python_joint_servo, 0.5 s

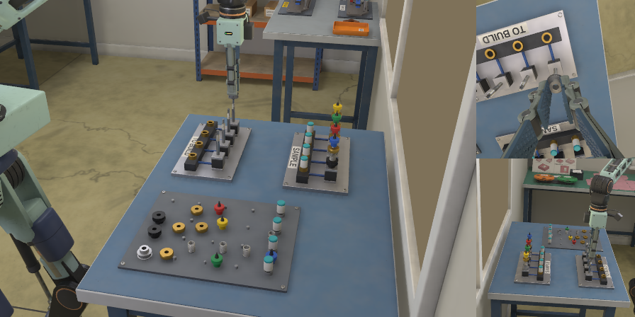R joints -29 52 33 70 -28 65 56, 453 452 140, 1 1 -100, -12 99 1, 17. Torso joints 397. Base. Camera 863 -750 673, -27 82 -51, 95 31 0
arm.servo_j([-0.504, 0.910, 0.572, 1.218, -0.490, 1.137, 0.973])
arm.gripper.move(0.017)
torso.move(0.397)
base.move(0.000, 0.000, 0.000)

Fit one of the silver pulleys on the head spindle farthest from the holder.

arm.servo_j([-0.503, 0.944, 0.571, 1.233, -0.514, 1.094, 0.988])
arm.gripper.move(0.010)
